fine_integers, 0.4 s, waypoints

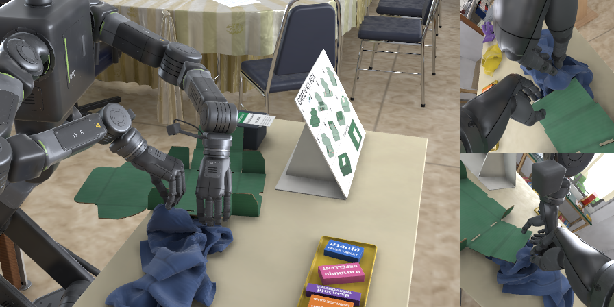R 350 -257 131, 7 0 -100, 100 7 7, 0, tips 18 40 125, 23 54 127, 3 48 125, -12 47 122, -28 49 109. L 430 -229 81, 0 18 -98, 2 98 18, 28, tips 15 -25 124, 21 -68 125, 4 -68 126, -12 -69 122, -28 -71 110. Base. Camera 625 -1453 869, -10 88 -46, 99 12 0
34979,-25711,13075,21128,22585,768,0,1760,4037,12491,2294,5423,12682,348,4806,12546,-1247,4689,12188,-2779,4931,10938,42989,-22873,8084,-253,-31222,-2892,2781,1474,-2514,12412,2109,-6783,12549,406,-6808,12582,-1232,-6866,12155,-2790,-7096,10958,0,0,0

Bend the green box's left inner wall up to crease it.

35058,-25289,12902,21120,22571,778,0,2164,8234,9937,1765,2513,11235,494,3660,11877,-1246,4758,12184,-2780,4927,10939,43057,-21771,6650,-250,-31218,-2869,2127,1524,-3117,12313,2108,-6363,12499,406,-6487,12469,-1231,-6496,12154,-2792,-6680,10959,1,10,2
